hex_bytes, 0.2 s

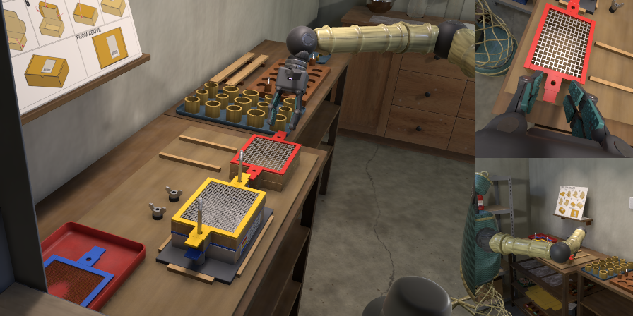R 162 571 1280, -18 87 -46, -93 0 36, 50. Base. Camera 675, 3 48 88, 100 -6 0

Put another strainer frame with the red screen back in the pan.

7B17FA8BA8008008008E7800800800
